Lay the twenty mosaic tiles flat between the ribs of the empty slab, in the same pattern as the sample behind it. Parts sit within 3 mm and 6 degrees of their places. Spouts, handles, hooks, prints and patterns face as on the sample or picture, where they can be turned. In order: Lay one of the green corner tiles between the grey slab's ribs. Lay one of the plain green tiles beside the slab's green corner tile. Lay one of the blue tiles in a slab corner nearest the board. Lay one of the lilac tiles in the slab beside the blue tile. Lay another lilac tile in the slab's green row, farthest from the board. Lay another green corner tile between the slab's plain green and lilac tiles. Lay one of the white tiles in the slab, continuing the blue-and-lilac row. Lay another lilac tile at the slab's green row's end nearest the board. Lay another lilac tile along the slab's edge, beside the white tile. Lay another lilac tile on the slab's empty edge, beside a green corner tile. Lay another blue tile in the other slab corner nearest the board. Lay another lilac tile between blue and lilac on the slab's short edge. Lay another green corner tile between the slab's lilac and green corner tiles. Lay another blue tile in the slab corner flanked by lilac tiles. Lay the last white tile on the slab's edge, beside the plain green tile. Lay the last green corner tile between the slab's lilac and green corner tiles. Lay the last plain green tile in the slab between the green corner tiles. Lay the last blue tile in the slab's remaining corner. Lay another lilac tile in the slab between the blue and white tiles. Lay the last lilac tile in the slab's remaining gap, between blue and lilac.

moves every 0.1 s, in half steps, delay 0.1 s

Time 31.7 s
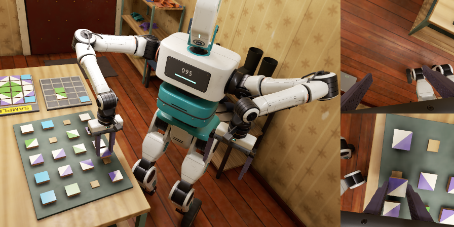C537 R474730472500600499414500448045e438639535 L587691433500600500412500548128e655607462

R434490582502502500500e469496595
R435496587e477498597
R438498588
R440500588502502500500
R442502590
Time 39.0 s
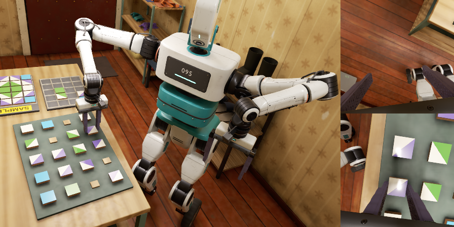C537 R453736509500600500415500448045e429645576 L587691433500600500412500548128e655607462

R500498502500500500490
R497488503500500500490
R494474509
R481468526
R465468547500502500500
R450474568
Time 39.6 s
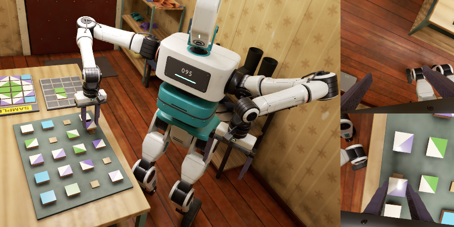C537 R450731513500600500415500448045e430645582 L587691433500600500412500548128e655607462

R438482581
R435490587502502500500
R435498587
R433500586
R434502588502502500500e549538566
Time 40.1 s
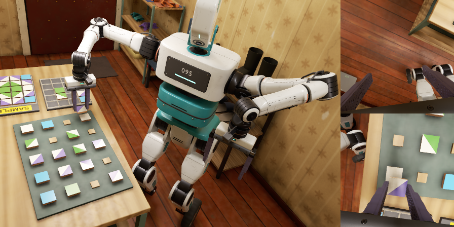C537 R433727536500600499414500449045e439653609 L587691433500600500412500548128e655608462

R434500588
R435500587501502502500
R435502587
R435500587502502500500e532514529
R433500586e527514523
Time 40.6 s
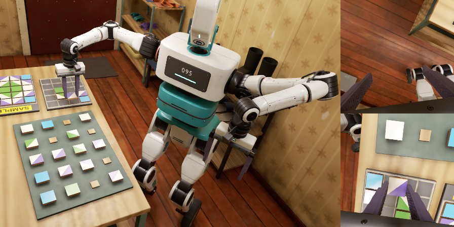C537 R415727560500600500413500451045e452661624 L587691433500600500412500548128e655607462

R433500586e522512518
R435500587501502502500
R435500587
R435502587502502500500e500498500
R436506583e495502495
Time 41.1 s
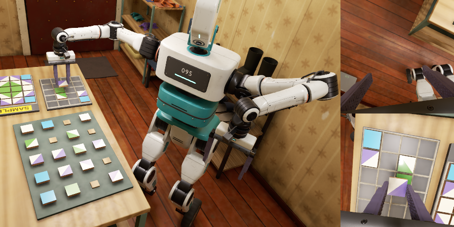C537 R397727584501600500412500452045e458663628 L587691433500600500412500548128e655607462

R440512573501502502500
R449516563
R464520544
R477520527
R489512512
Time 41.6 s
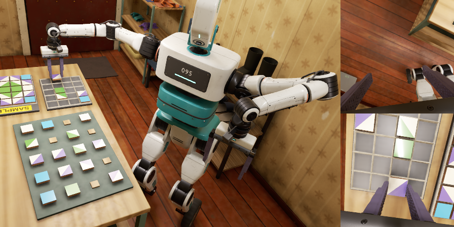C537 R384732601500600500411500453045e455662626 L587691433500600500412500548128e655607462

hold
hold
R500510500500502500500
R500520500
R500520500
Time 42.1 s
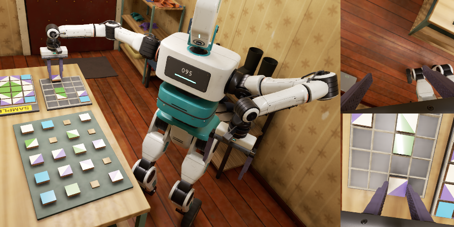C537 R383734602500600500411500454045e454662626 L587691433500600500412500548128e655607462

R500514500
R500510500
R500506500500500500510
R500504500500500500509
hold
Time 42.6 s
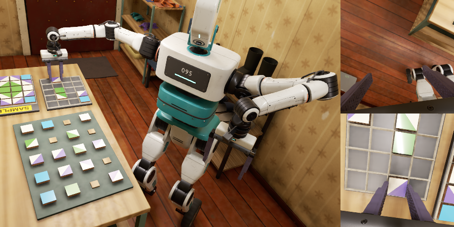C537 R383737602500600500411500454045e454662626 L587691433500600500412500548128e655607462

hold
hold
hold
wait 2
R501486496e502506500
R504472491500504500506
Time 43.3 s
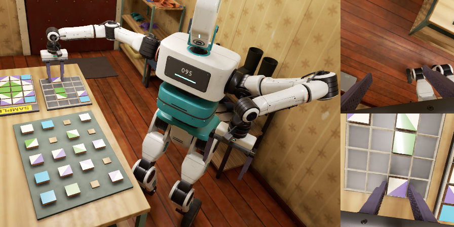C537 R383737602500600500411500454054e454662626 L587691433500600500412500548128e655607462

R515464473500510500500
R527464451500518500500
R537470427500524500500e500502500
R546478410500530498500e495504495
R549488405498532500500e490500491
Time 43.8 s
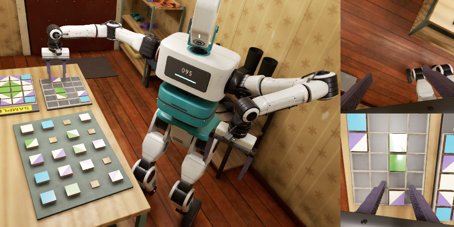C537 R390728589499600500405500468060e455662627 L587691433500600500412500548128e655607462

R549494403498534500500e486498488
R549498403498534500500e478494480
R550500401499534498500e475490477
R550500401499534498500e469486469
R549500403498534500500e466482464
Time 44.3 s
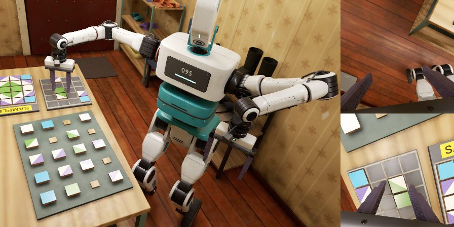C537 R404727562500600500400500500060e451661623 L587691433500600500412500548128e655607462

R549500403498534500500e462480455
R551500404498534500500
R550498401498534500500
R551500404500534498500
R549500403500534500500
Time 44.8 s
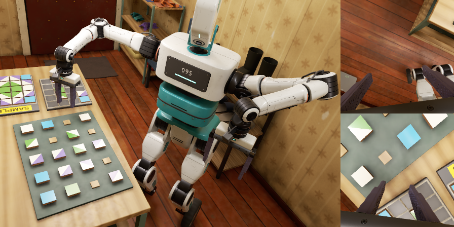C537 R418727535500600500405500531060e440654609 L587691433500600500412500548128e654607462

R549500403498534500500
R549500403498534500500
R549500403498534500500
R549500403498534500500
R547498403498534500500e491474397
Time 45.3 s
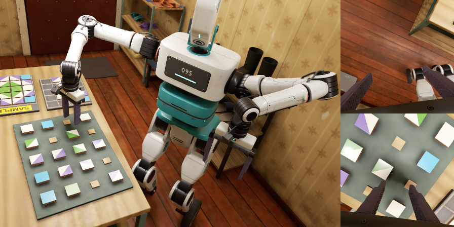C537 R431727509500600501420499560060e430644584 L587691433500600500412500548128e655607462

R550500401498534500500e499472399
R549502405498532500500
R545506414498530500500
R538508425498526500500
R526512445498518500500
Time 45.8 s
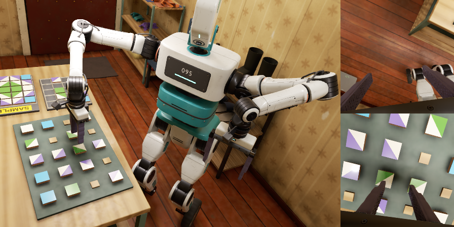C537 R444728483500600500441500581060e431639556 L587691433500600500412500548128e655607462

R518512463498512501500
R508508484
hold
hold
hold
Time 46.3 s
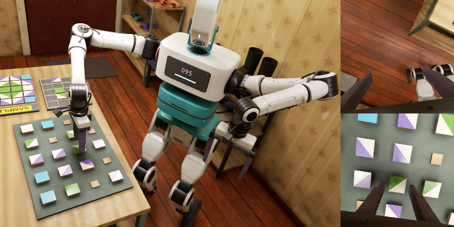C537 R448730477500600500448500585060e433639547 L587691433500600500412500548128e655607462

hold
R500516500
R500530500
R500530500
R500518500
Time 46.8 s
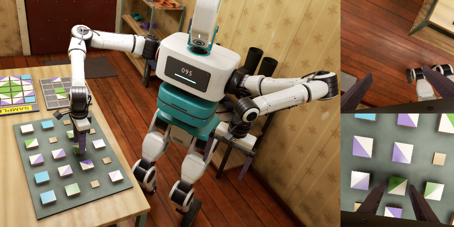C537 R448734477500600500448500585060e433641546 L587691433500600500412500548128e655607462

R500510500
hold
R500500500
R500498500500502498460
R500498500500502498460
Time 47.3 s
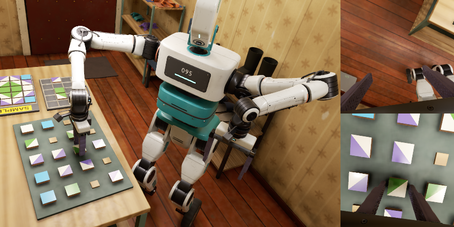C537 R448736477500600500448500585060e433642546 L587691433500600500412500548128e655607462

R500500500500500500460
R500500500500498502460
R500500500500500500490
R500500500500500500490
R500498500500500500490
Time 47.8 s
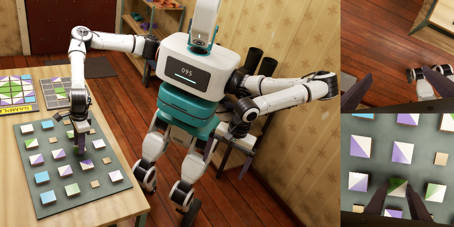C537 R448736477500600500448500586045e433642546 L587691433500600500412500548128e655607462

R499488504
R496476509500496500500
R484468529500488500500
R472468553502480500500e487486559
R460474575500472500500e486492579
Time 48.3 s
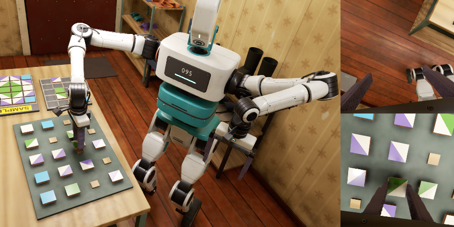C537 R445730481500600499443500582045e432640550 L587691433500600500412500548128e655607462

R454482590500466500500e488502596
R453490597502464499500e494510606
R450496599502464499500
R451500597502464500500
R451500597502464500500
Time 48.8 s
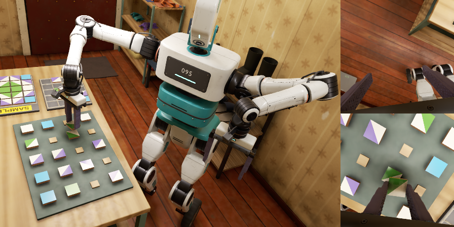C537 R433727506501600499420501559045e430642577 L587691433500600500412500548128e655608462

R451500595502464500500
R451500595500462500500
R451502597500462500500
R449500596502464500500
R449500594502464500500
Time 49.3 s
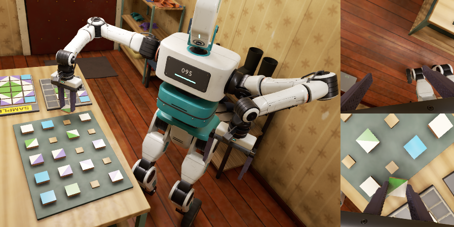C537 R419727533501600499404501528045e437651604 L587691433500600500412500548128e655608462

R451500595502462500500e542538560
R451500597502462500500e541534552
R451500595502462500500e537524542
R451500597501462502500e534520536
R451500595500464502500e531516531
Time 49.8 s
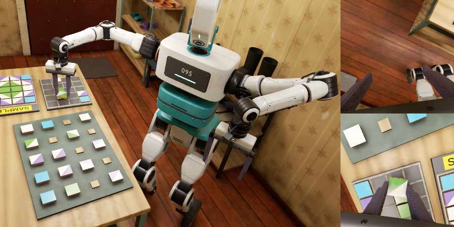C537 R405727560501600500400501493045e448660620 L587691433500600500412500548128e655608462

R451504595502464500500e525510523
R451508595502464500500e520508518
R456512584502466500500
R463516571501472502500
R473518549501480502500
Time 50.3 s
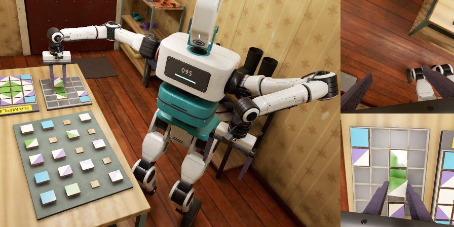C537 R392729584501600500408501462045e455663626 L587691433500600500412500548128e655607462

R484520531500486500500
R491514512
hold
hold
R500498500
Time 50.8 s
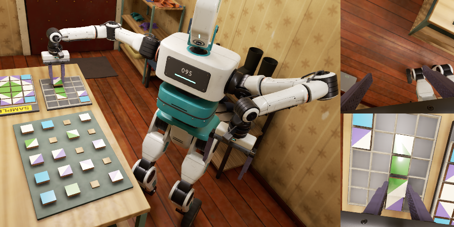C537 R389733590500600500411500454045e455663626 L587691433500600500412500548128e655607462

R500500500
R500510500
R502518500
R502518500e504508501
R500514500
R500510500
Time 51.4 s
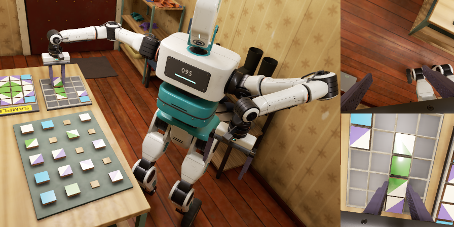C537 R389736590500600500411500454045e455664626 L587691433500600500412500548128e655607462

R500508500500500500510
R500504500500500500509
hold
hold
hold
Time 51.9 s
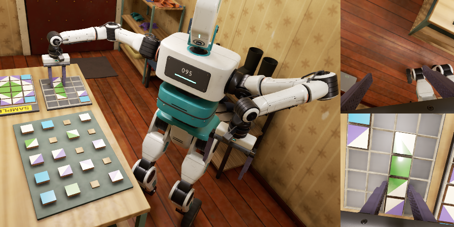C537 R389737591500600500411500454055e455663626 L587691433500600500412500548128e655607462

hold
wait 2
R503486497
R506472491500500500506
R520466476
R535464459500498500500e509504506
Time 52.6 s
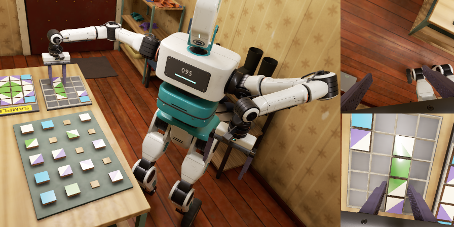C537 R391733589500600500411500454054e455663626 L587691433500600500412500548128e655607462

R551470439e505506503
R562478425500498500500e500500500
R570488421500496500500e497500497
R570494419e490498491
R569500416500498498500e481494485
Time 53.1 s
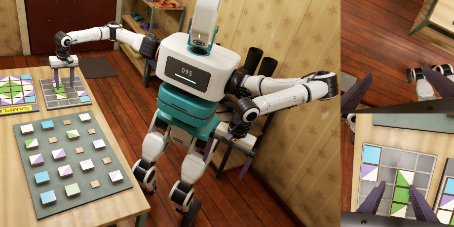C537 R406727570499600500412499452060e456663627 L587691433500600500412500548128e655607462

R569500416500498498500e474490479
R571500417499496498500e470484474
R571500417e465484466
R568502418499498498500e459482457
R566504420498496500500
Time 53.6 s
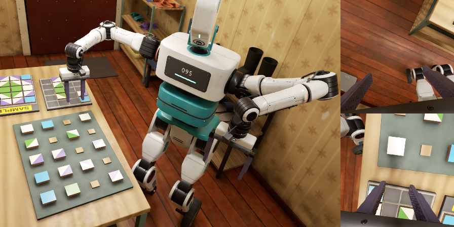C537 R426727548500600500413500450060e449660620 L587691433500600500412500548128e654607462

R562506427
R553508437
R539512452
R526514470499498498500
R512508485
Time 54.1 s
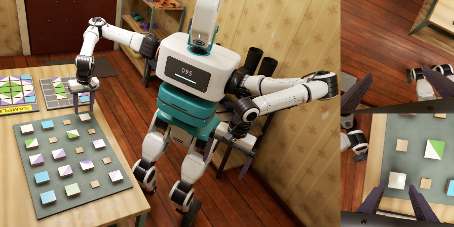C537 R440730531500600500414500448060e438652606 L587691433500600500412500548128e655607462

hold
R500500500500500500500
hold
hold
R500516502
R500530502
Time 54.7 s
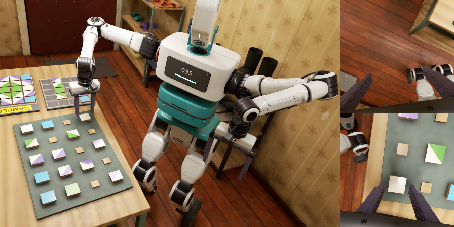C537 R441730530500600500415500448060e437652604 L587691433500600500412500548128e655607462

R498528500
R498518500
R500508500
hold
hold
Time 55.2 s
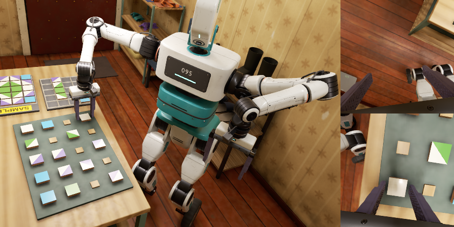C537 R440736530500600500415500448060e436651603 L587691433500600500412500548128e655607462

R500500500500500500460
R500500500500500500460
R500500500500500500460
R500500500500500500460
R500500500500500500490
R500500500500500500490
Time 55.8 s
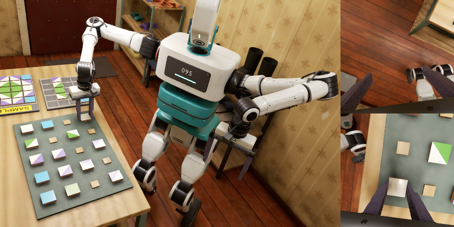C537 R441736530500600500415500448045e436651603 L587691433500600500412500548128e655607462

R500498502500500500490
R499488504
R496476509
R487470528500502500500
R479468550
R471474575500502500500
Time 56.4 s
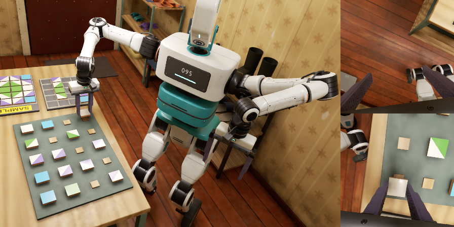C537 R438731534500600500414500448045e439653607 L587691433500600500412500548128e655607462

R465482590500504500500
R463490596
R463496596502502500500
R465500598502504500500
R467502599502504500500e567522546
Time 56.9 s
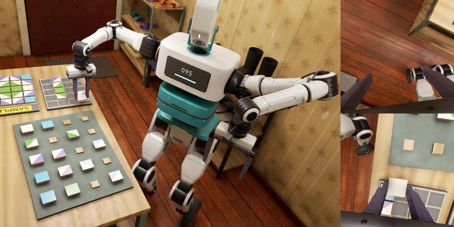C537 R429727559500600499413500451045e456661628 L587691433500600500412500548128e655607462

R467504599502504500500
R469508595
R474512586502502500500e545504524
R477516573e537506518
R483520551502502500500e522504510
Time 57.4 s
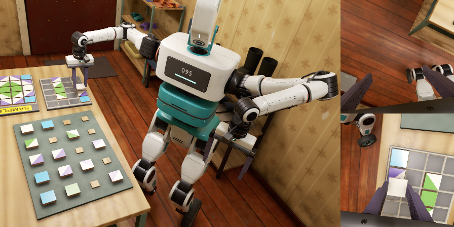C537 R421729585501600499412500453045e473665638 L587691433500600500412500548128e655607462

R490520531
R497512514
hold
R500500500
hold
R500502500
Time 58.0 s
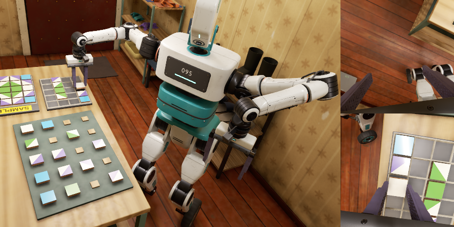C537 R419733591500600500411500454045e476665639 L587691433500600500412500548128e655607462

R498510500
R498518500
R500518500
R500514500500502502500
R500510500
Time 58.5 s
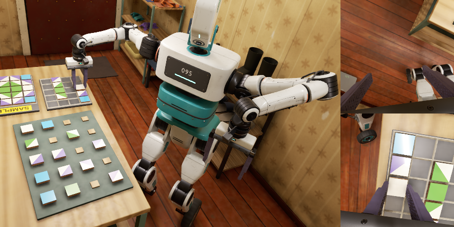C537 R419736591500600500411500454045e476665639 L587691433500600500412500548128e655607462

R500506498500500500510
R500504500500500500509
hold
hold
hold
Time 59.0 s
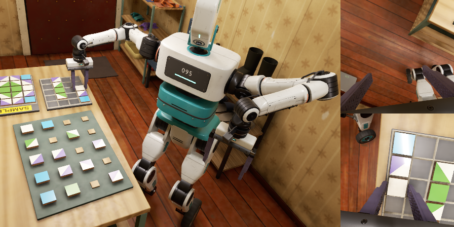C537 R419737591500600500411500454054e476665639 L587691433500600500412500548128e655607462

hold
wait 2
R501486496e499504498
R502472490500502500506e495502497
R506464468500508500500e485498494
R512464445500514500500e469494486
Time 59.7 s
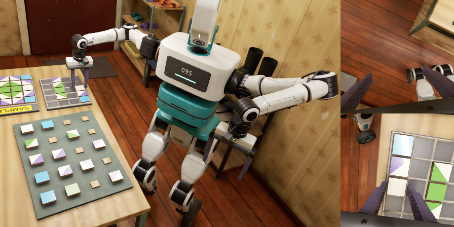C537 R419734590500600500411500455054e476666639 L587691433500600500412500548128e655607462

R518470420500522500500e456498478
R524478405500526498500e443496471
R528488398500528498500e434494460
R529494396500528500500
R531498396498528500500
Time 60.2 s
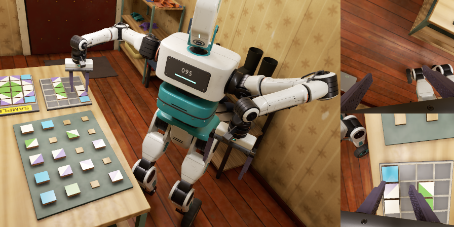C537 R425727568500600501403500474060e463664632 L587691433500600500412500548128e655607462

R532500397498530500500
R534500397498530500500
R538500398498528500500
R540500399498528500500
R540500399498530500500
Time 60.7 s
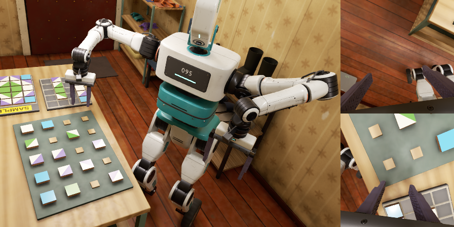C537 R434727540500600501400500501060e443655614 L587691433500600500412500548128e655607462

R542500401498530500500
R544500402498530500500e462460389
R546500402498530500500e472460383
R547498403498528500500e483466382
R551500404498528500500e494470387
